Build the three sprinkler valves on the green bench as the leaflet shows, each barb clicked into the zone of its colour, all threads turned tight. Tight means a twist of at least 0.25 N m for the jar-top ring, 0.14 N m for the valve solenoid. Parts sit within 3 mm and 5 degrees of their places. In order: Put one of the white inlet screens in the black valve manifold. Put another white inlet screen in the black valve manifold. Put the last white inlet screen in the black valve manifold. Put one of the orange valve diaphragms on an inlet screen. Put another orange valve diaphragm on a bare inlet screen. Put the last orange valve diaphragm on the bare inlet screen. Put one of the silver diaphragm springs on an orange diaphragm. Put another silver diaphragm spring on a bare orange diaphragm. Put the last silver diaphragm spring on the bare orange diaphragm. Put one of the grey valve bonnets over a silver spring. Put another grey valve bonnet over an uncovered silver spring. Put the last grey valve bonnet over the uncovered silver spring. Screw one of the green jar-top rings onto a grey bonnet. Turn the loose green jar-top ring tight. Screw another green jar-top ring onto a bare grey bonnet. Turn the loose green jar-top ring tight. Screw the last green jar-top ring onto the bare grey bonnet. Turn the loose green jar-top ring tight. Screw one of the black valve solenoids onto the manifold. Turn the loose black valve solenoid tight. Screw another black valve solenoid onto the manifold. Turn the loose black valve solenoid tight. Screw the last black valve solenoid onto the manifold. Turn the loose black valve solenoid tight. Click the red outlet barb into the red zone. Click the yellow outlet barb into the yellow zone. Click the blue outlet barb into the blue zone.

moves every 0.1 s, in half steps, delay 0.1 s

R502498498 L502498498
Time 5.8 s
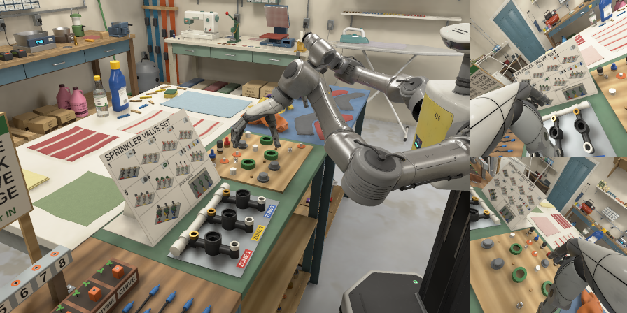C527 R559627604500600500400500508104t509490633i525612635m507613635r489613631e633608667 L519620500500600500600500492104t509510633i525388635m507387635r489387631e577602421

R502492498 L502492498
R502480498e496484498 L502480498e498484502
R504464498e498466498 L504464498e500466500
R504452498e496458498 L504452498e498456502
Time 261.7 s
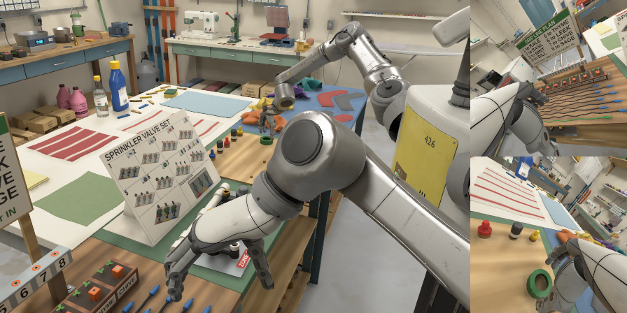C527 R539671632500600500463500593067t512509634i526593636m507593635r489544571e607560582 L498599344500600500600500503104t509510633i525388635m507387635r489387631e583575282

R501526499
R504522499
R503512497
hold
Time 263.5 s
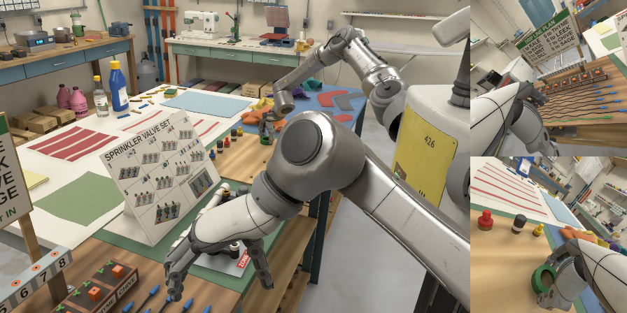C527 R539677632500600500463500593050t513517634i526584636m507584635r489544569e603563583 L498599344500600500600500503104t509510633i525388635m507387635r489387631e583575282

Rt503532492m500482495r500500497
Rt503532492i498482496r500500497
Rt503532492r500501497
Rt503532492r500501497
R501492499t503533492i498483497r500501497
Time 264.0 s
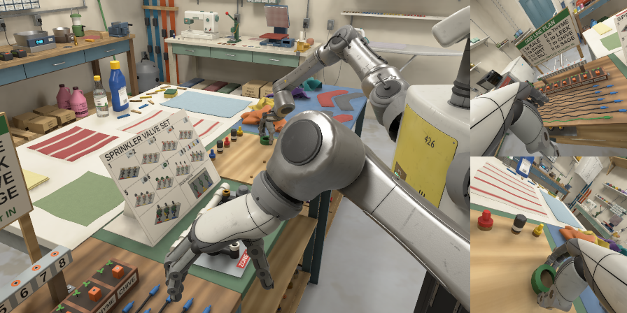C527 R539677632500600500463500593050t513517634i526583636m507584635r489544565e603563583 L498599344500600500600500503104t509510633i525388635m507387635r489387631e583575282

R503472497t503533492r500501497
R502446493500498500500t503533492
R498424477500494500500t503533492r500501499
R493414460500490500500t503533492
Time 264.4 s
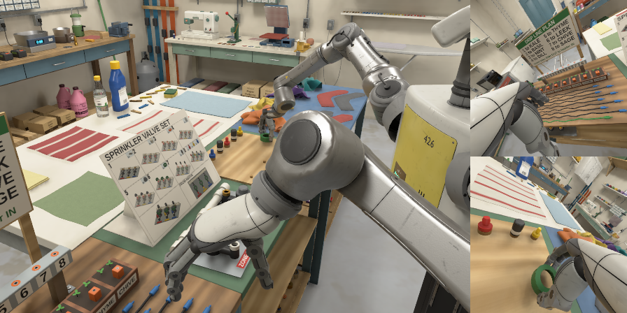C527 R539671631500600501462499593050t513517634i526583636m507584635r489546561e607560583 L498599344500600500600500503104t509510633i525388635m507387635r489387631e583575282

R486426436500482500500t503533492e553478492
R481448416499476501500t503533492e547492494
R479470405497474500500t503533492
R477484397499474499500t503533492
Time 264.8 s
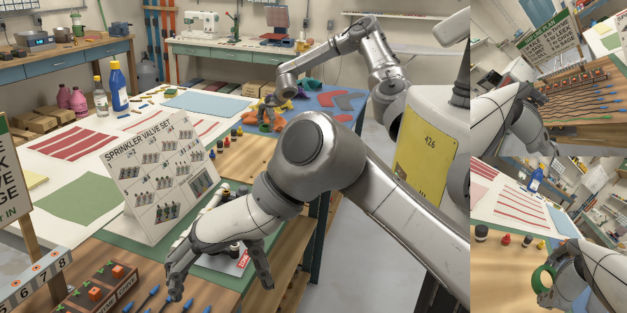C527 R536656618499600501451499587050t513517634i526583636m507584635r489546561e619555581 L498599344500600500600500503104t509510633i525388635m507387635r489387631e583575282

R476494396499474499500t503533492
R476498396499472499500t503533492
R477498397497472500500t503533492
R477498398499472501500t503533492
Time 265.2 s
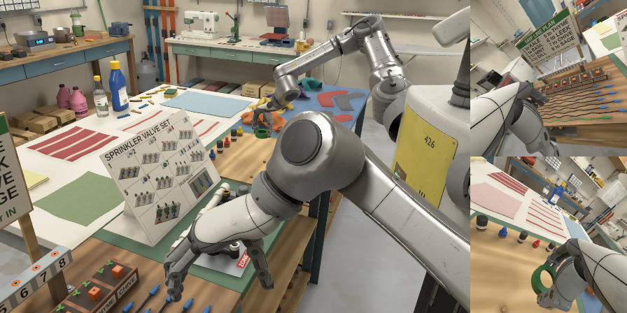C527 R531654596500600501434499576050t513517634i526583636m507584635r489546561e620554580 L498599344500600500600500503104t509510633i525388635m507387635r489387631e583575282

R477498398499472501500t503533492
R477500398499472499500t503533492
R477500398499472499500t503533492
R476498396499472501500t503533492
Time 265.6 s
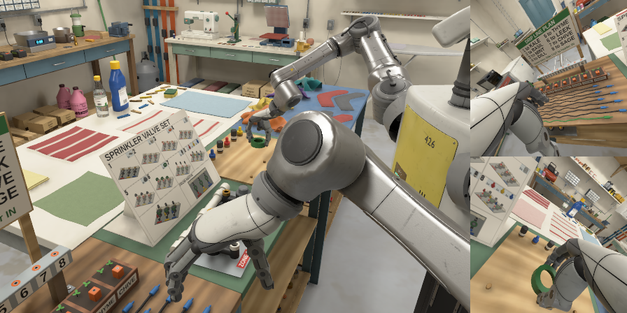C527 R526654574500600501420499560050t513517634i526583636m507584635r489546561e615555581 L498599344500600500600500503104t509510633i525388635m507387635r489387631e583575282

R479498399499474501500t503533492
R479498399499474499500t503533492
R477498398499472499500t503533492
R476498399500472500500t503533492
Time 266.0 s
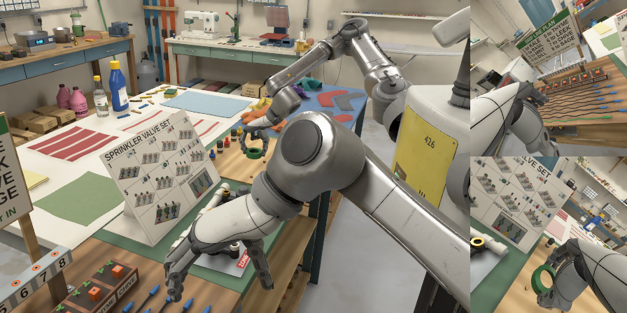C527 R520654551500600500409500542050t513517634i526583636m507584635r489546561e605557582 L498599344500600500600500503104t509510633i525388635m507387635r489387631e583575282

R477498400499472501500t503533492i499484497e429510492
R479500399499472501500t502533492
R479502399500472500500t502533492
R480506403500474500500t503533492
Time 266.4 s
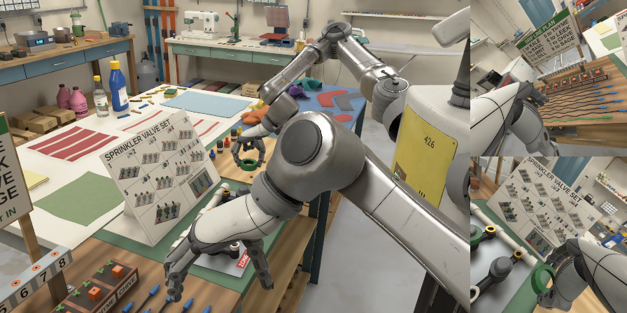C527 R514654529499600500402499522050t513517634i527583636m507584635r489546561e590560580 L498599344500600500600500503104t509510633i525388635m507387635r489387631e583575282

R483512417499478501500t503533492
R485520434499482501500t503533492
R494530462499490499500t503533492
R499534484t503533492e466514491
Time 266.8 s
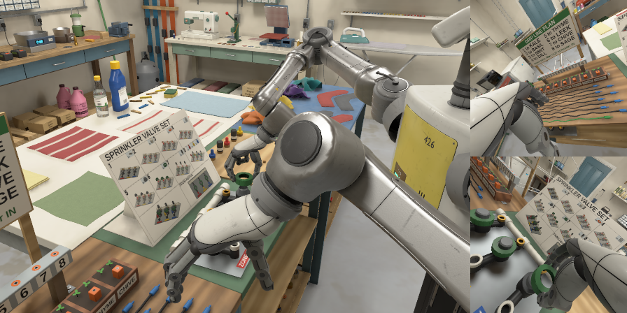C527 R510658509500600500400500504050t513517634i527583636m507584635r489546561e572565575 L498599344500600500600500503104t509510633i525388635m507387635r489387631e583575282

R502522496499498501500t503533492
R503506500t503533492
Rt503533492
Rt503533492
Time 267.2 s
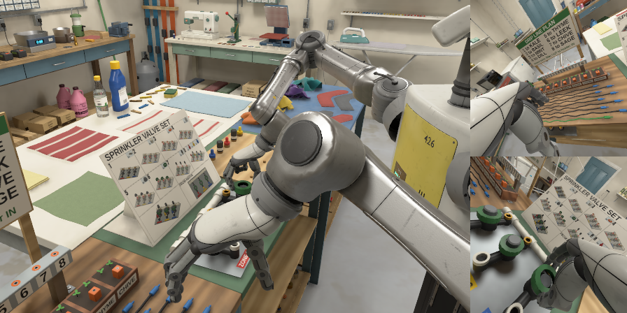C527 R510662509500600500400500503050t513517634i527583636m507584635r489546561e570566575 L498599344500600500600500503104t509510633i525388635m507387635r489387631e583575282

Rt503533492m499483496
R501502501t503533492
R503504503t503533492
R503508503t503533491m499483495
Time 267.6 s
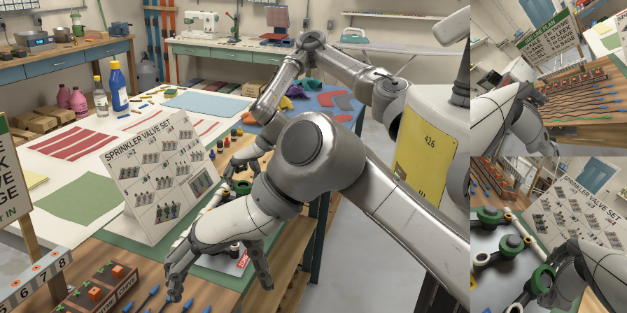C527 R510663509500600500400500503050t513517634i527583636m507584635r489546561e570566575 L498599344500600500600500503104t509510633i525388635m507387635r489387631e583575282

R503512500t503533491
R503514500t503533492
R501514501t503533492
Rt503533492
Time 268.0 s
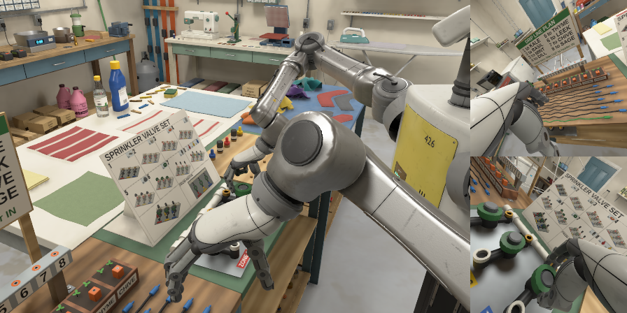C527 R510665509500600500400500502050t513517634i527583636m507584635r489546561e569568575 L498599344500600500600500503104t509510633i525388635m507387635r489387631e583575282

Rt503533492
Rt503533492i497484497
Rt503533492
R503500500500508500500t503533492
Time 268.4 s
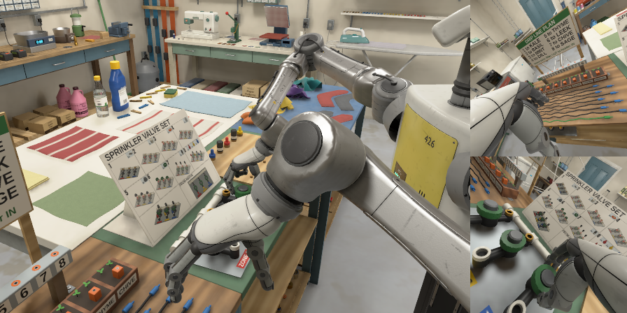C527 R510667509500600500400500502050t513517634i526583636m507584635r489546561e569568575 L498599344500600500600500503104t509510633i525388635m507387635r489387631e583575282

R501500501500544500500t503533492
R501500501500584500500t503533492e429528465
R503500500501602499500t503533492
R503500500501606499500t503533492
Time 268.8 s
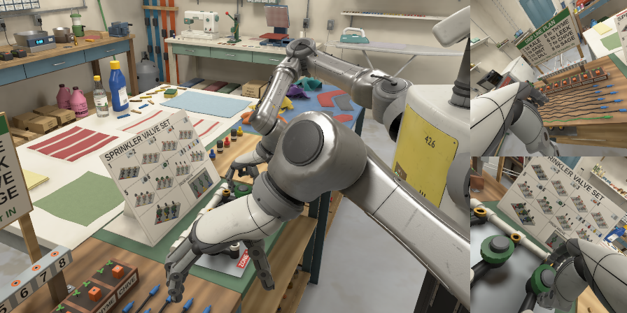C527 R510667509499600499410500544050t513517634i526583636m506583635r489546561e561572571 L498599344500600500600500503104t509510633i525388635m507387635r489387631e583575282

R503500500501604499500t503533492
R503500500501604499500t503533492
R503500500501604499500t503533492e442536447
R504500499500604497500t503533492e446502446 Le494502503
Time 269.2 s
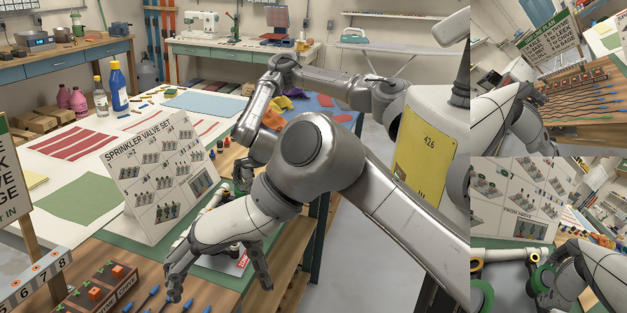C527 R510667509499600499469501595050t513517634i526583636m506583635r489546561e545581560 L498599344500600500600500503104t509510633i525388635m507387635r489387631e583575282

R506500500500604497500t503533492e455476449
R503500500500604497500t503533492e467478459
R503498500501604499500t503533492e481496477
R503498500500602500500t503533492
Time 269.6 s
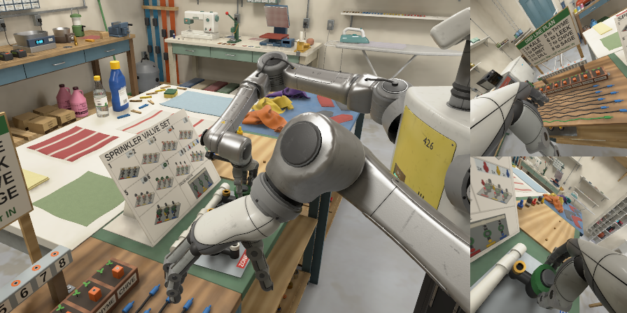C527 R510667509500600500547500588050t513517634i526583636m506583635r489546561e536579550 L498600344500600500600500503104t509510633i525388635m507387635r489387631e583575282

R503500500497602500500t503533492
R504500502497604500500t503533492
R503500500499604501500t503533492
R504500499499602501500t503533492
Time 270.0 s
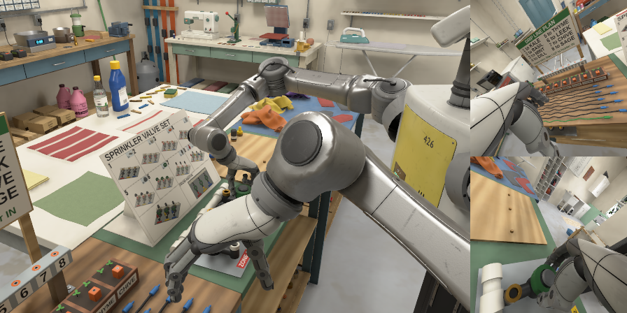C527 R510667509500600500596500528050t513517634i526583636m506583635r489546561e538584552 L498599344500600500600500503104t509510633i525388635m507387635r489387631e583575282

R503500500499602501500t503533492
R503500500499604501500t503533492m500484496
R503500500499604501500t503533492
R503500500497602503500t503533492
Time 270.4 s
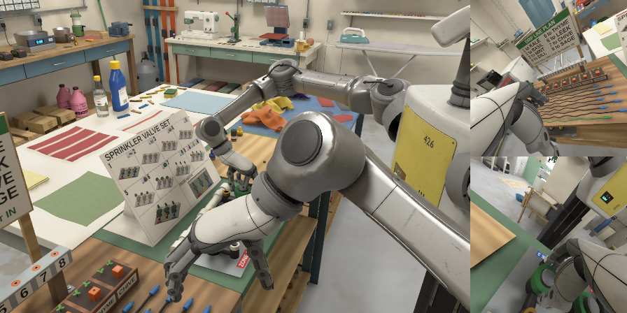C527 R510667509501600501582500443050t513517634i526583636m507583635r489546561e551587565 L498599344500600500600500503104t509510633i525388635m507387635r489387631e583575282

R503500500497602503500t503533492
R503498500499604501500t503533492
R503500500499604501500t503533492
R503500500498604504500t503533492
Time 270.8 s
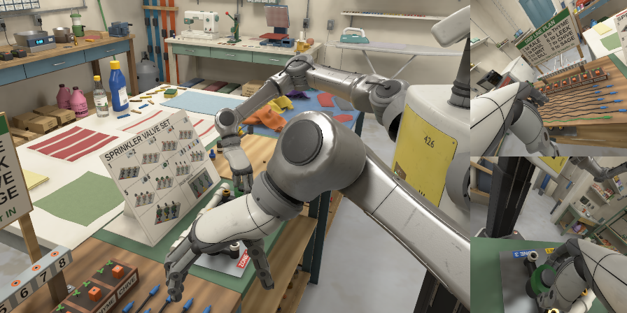C527 R510667509501600501526500403050t513517634i526583636m507583635r489546561e563586573 L498599344500600500600500503104t509510633i525388635m507387635r489387631e583575282

R503498500500604503500t503533492
R503498500500596503500t502526495i499488498m499488497
R503498500498558504500t500509499i500496499m500496499
R503498500500520503500t500499500i500501500m501500500
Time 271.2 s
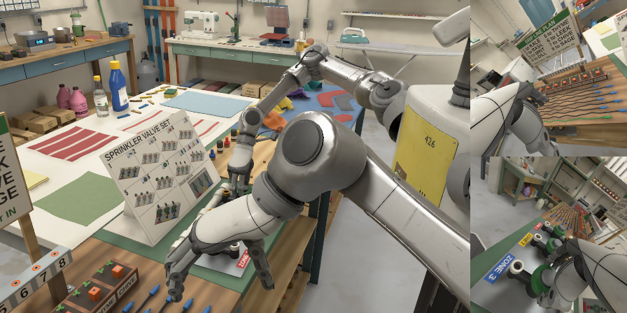C527 R510667509501600500455500411050t513517634i526583636m506583635r489546561e577578579 L498599344500600500600500503104t509510633i525388635m507387635r489387631e583575282

R503498500501504501500m500501500
R503498500501492501500i499501500
R503500500500454500500t500500499m500501500e482522495
R503500500500414500500t500498500i500503500m500502500
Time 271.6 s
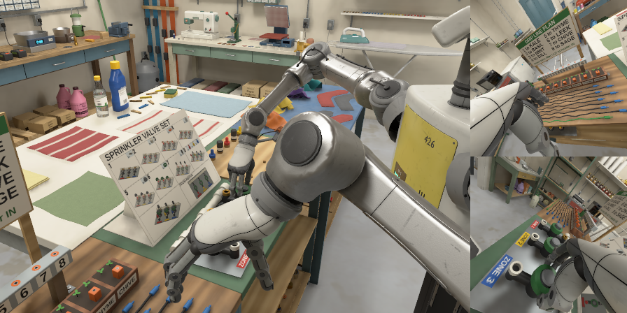C527 R510667509500600501458501409054t513515634i526585636m506585635r489546561e578577580 L498599344500600500600500503104t509510633i525388635m507387635r489387631e583575282

R501500499500396500500t499494500i500506500m500506500r500499503
R501498499500394500500i500507500m500507500r500499506
R503498497500394500500t500498500i500503500m500504500r500499506e415526457
R503498497501394499500r500499506
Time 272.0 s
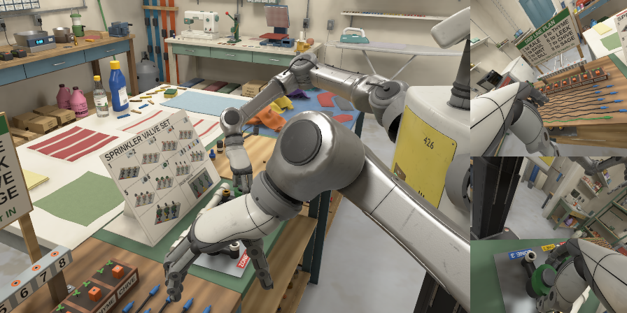C527 R510667509499600499533499406065t512510634i526592636m507592635r489545565e567585575 L498599344500600500600500503104t509510633i525388635m507387635r489387631e583575282

R501496499503394500500m500499500r500499505
R501496499503392500500r500499504
R501498499504392499500r500499502
R501498499504392499500
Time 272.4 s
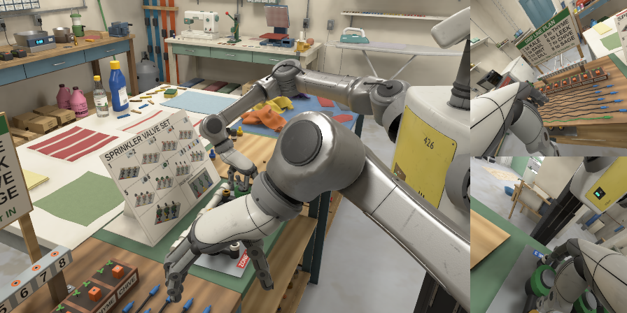C527 R510667509499600498591500459064t512511634i526591636m507591635r489544571e551588565 L498599344500600500600500503104t509510633i525388635m507387635r489387631e583575282

R501498501504394502500e444486446
R501498501504394502500
R501498501504392502500
R501498501503394500500
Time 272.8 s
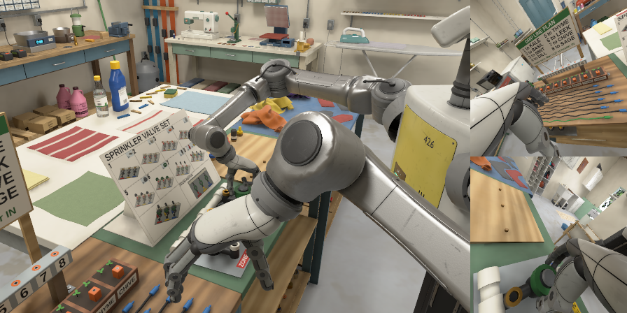C527 R510667509500600498592501538064t512511634i526591636m507591635r489543571e540586554 L498599344500600500600500503104t509510633i525388635m507387635r489387631e583575282

R500498500503394500500
R500496500504392502500
R501496501503392503500e497464494
R501498501501394501500
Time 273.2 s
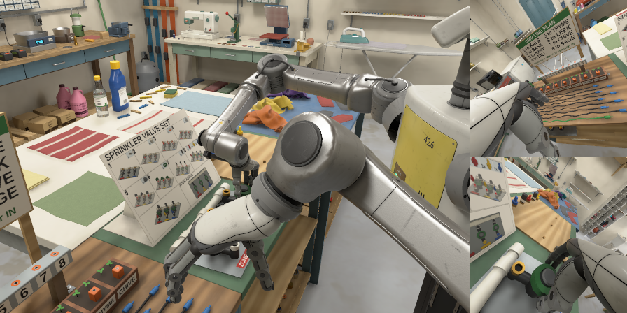C527 R510667509501600499535500594064t512511634i526591636m507591635r489543571e536581550 L498599344500600500600500503104t509510633i525388635m507387635r489387631e583575282

R501498501501394501500
R500498500500394503500
R501496501500394503500e541460538
R503496500499394501500t500502500i500499500m500498500
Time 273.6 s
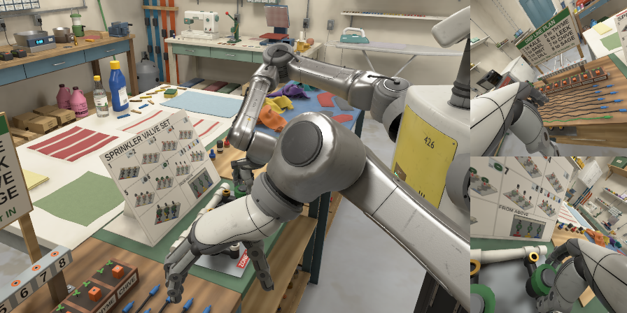C527 R510667509501600500457500590064t512511634i526591636m507591635r489543571e540573554 L498599344500600500600500503104t509510633i525388635m507387635r489387631e583575282

R503496500499394501500t501505500i500495500m500495500
R503498500499394501500m500495500e580466559
R501498501499394501500t501505500i500495500m500495500
R501496501497400503500t501504500i500495500m500495500
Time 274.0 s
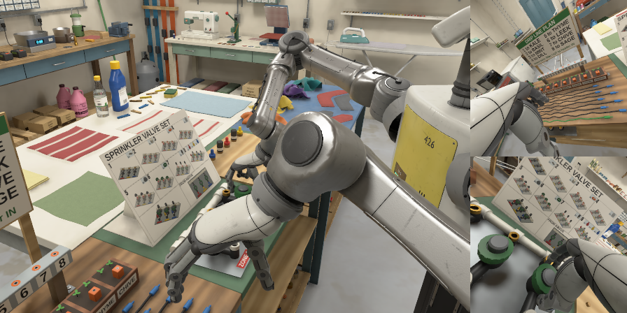C527 R510667509501600501405501531056t513515634i526587636m507587635r489543571e554565565 L498599344500600500600500503104t509510633i525388635m507387635r489387631e583575282

R503494500496438504500t501504500i499500500m500499500e550480524
R503494500497478503500t500510499i499495499m500495499r500500499
R501496499t501521496i499488498m500489497r500500497
Rt502530493i499483497m500484495
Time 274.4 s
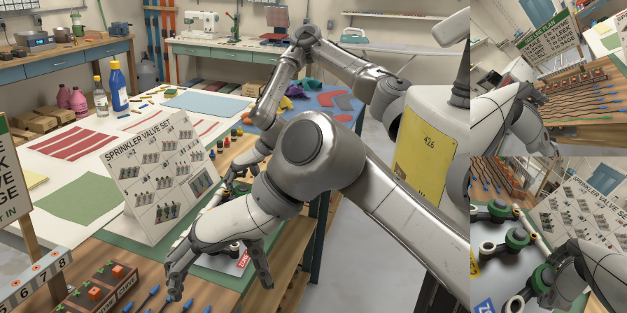C527 R510667509500600501400500493051t513518634i525585635m507585635r489543570e565561571 L498599344500600500600500503104t509510633i525388635m507387635r489387631e583575282

R501496499499508501500t502530493r500500497
R501496499499544501500t502531492i499482497m500484495r500500497
R501498499500584500500t502531492r500500497
R500498497500604500500t502531492m499484496r500500497e410530445
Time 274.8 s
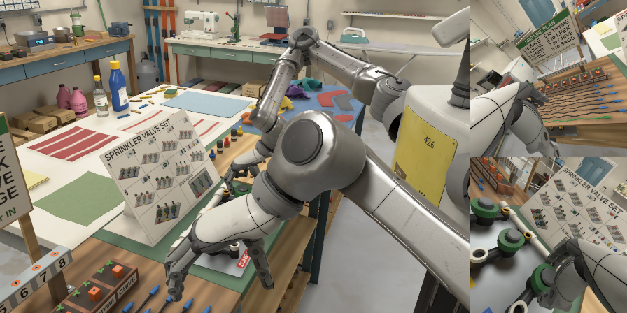C527 R510667509500600500401500516049t513518634i527584635m507584635r489543566e563562570 L498599344500600500600500503104t509510633i525388635m507387635r489387631e583575282

R500498497500608500500t502531492r500501497
R500498497501608501500t502532492r500501497
R501498499503606500500t502532492i498484497r500501497
R501498499503606500500t502532492r500501498e442536447
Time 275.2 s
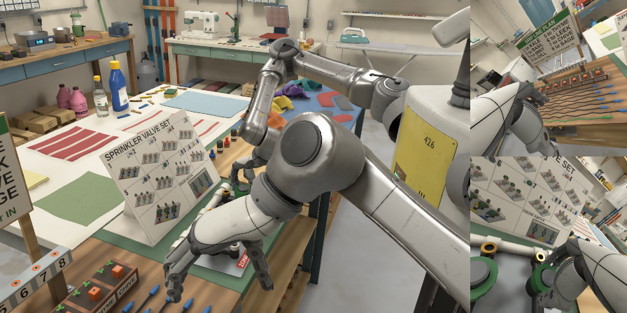C527 R510667509500600499444501583049t513518634i526583635m507583635r489544563e546569559 L498599344500600500600500503104t509510633i525388635m507387635r489387631e583575282

R501498499501608499500t502532492
R500498500501608499500t502532492r500501499
R500498500501606499500t502532492r499502499
R500498500500606500500t502532492i498484497
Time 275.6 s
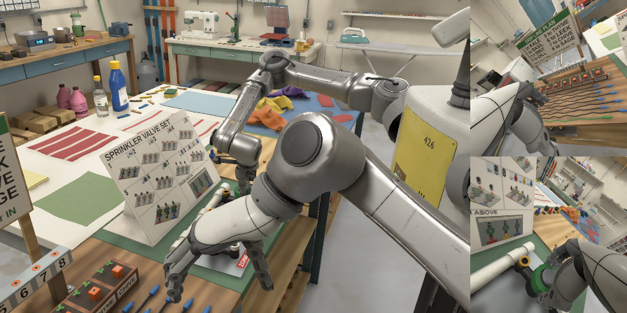C527 R510667509500600500522500598049t513518634i526584635m506583635r489546561e537577551 L498599344500600500600500503104t509510633i525388635m507387635r489387631e583575282

R501498501500606500500t502532492
R501498501500606500500t502532492e503528506
R501498501500608500500t502532492
R501498501500608500500t502532492
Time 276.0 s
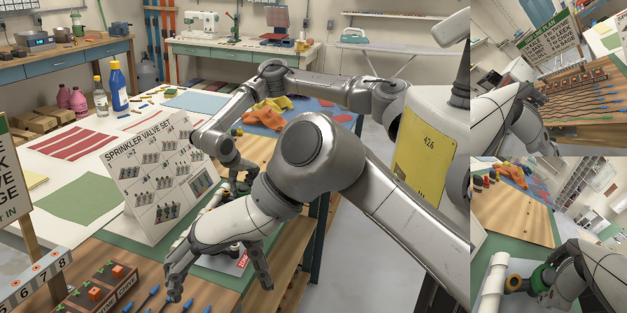C527 R510667509500600500585500552049t513518634i526584635m506583635r488547560e537584551 L498599344500600500600500503104t509510633i525388635m507387635r489387631e583575282

R503498503500606500500t502532492
R503498503500606500500t502532492
R503498503497608500500t502532492
R503498503497608500500t502532492e559500551
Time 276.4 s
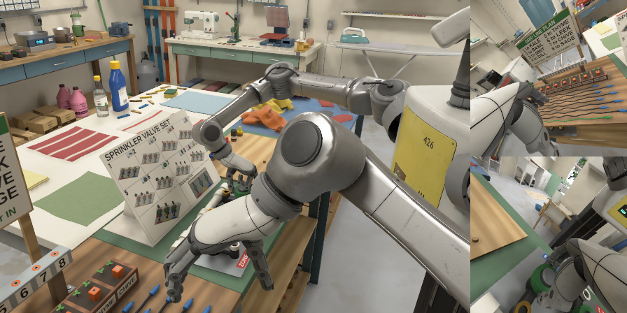C527 R510668509500600501597500474049t513518634i526584635m506583635r488547560e544589559 L498599344500600500600500503104t509510633i525388635m507387635r489387631e583575282

R504498502497608500500t502532492
R504498502499608501500t502532492
R504498502499608501500t502532492
R504498502497608500500t502532492
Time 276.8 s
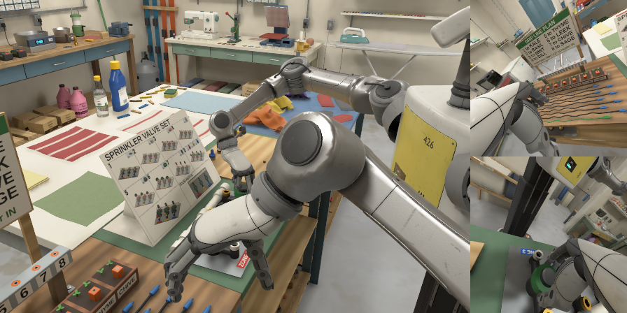C527 R510668509499600501547501412049t513518634i526584635m506583635r488547560e559588570 L498599344500600500600500503104t509510633i525388635m506387635r489387631e583575282

R504498502497606500500t502532492
R506498500499606501500t502532492
R506498500499600501500t501525495i498488498m500489497
R506496500496564501500t500508499i499496500m500496499
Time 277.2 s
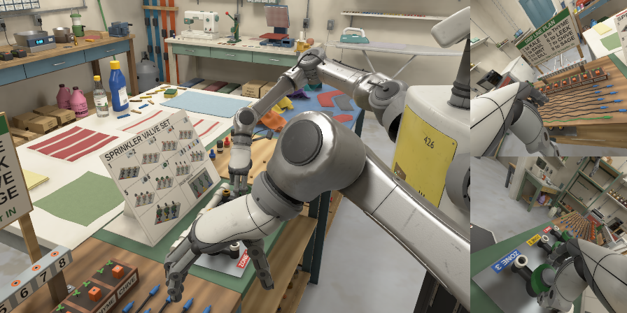C527 R510668509500600501469501405049t513518634i526584635m506583635r488547560e575581579 L498599344500600500600500503104t509510633i525388635m507387635r489387631e583575282

R504496499499524501500t500499500i500501500m500501500
R504498499
R504498499499494501500t500499500
R504498499500456500500i500501500m500501500
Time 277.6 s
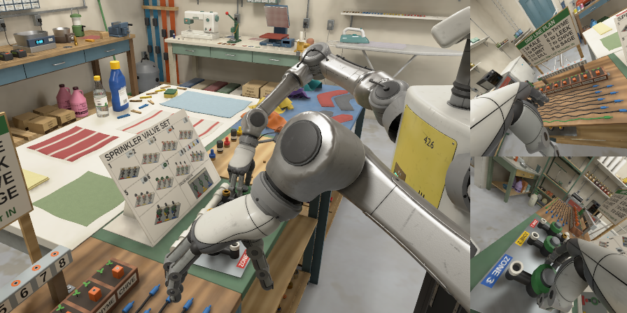C527 R510668509500600501452500412053t513516634i526586635m506585635r488547560e578577580 L498599344500600500600500503104t509510633i525388635m507387635r489387631e583575282

R503498500500414500500t500498500i500503500m500502500
R500500500499396499500t499494500i500506500m500506500r500499503e434540474
R500500500499394499500m501507500r501497507
R500498497501394499500t499497500i500503500m501504500r501497507
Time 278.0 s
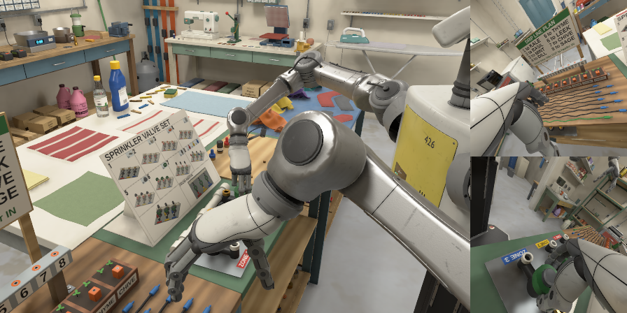C527 R510668509499600499513499401061t512512634i526590635m506589636r488546562e571584577 L498599344500600500600500503104t509510633i525388635m507387635r489387631e583575282

R501498499503394500500i500499500m501500500r501498507
R501496499503394500500i500499500m500498500
R501496499504394499500r500500503
R501498499504394499500t500501500
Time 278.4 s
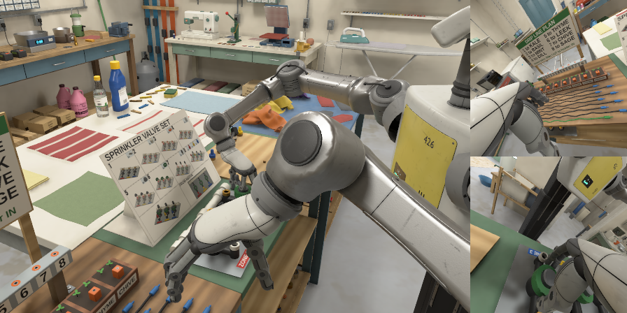C527 R510667509499600498581500441064t512510634i526591635m507591636r490544570e555589568 L498599344500600500600500503104t509510633i525388635m507387635r489387631e583575282

R501498499504394499500e432494440
R500498500504394499500
R500498500504394502500
R501498499504394502500
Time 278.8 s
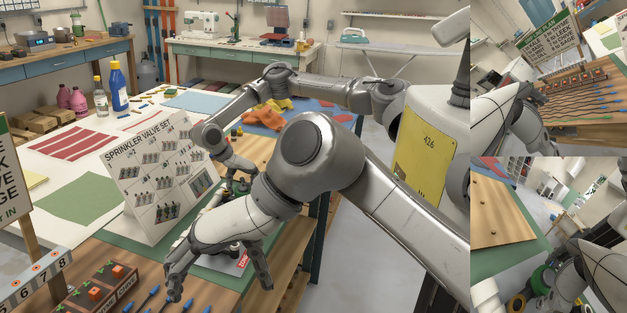C527 R510668509500600498598500518063t512511634i526591635m507591636r489544571e542588557 L498599344500600500600500503104t509510633i525388635m507387635r489387631e583575282

R501498499504394502500
R500498500503394500500e473452468 Le494502503
R501498501501394501500
R501496501501394501500e493456487
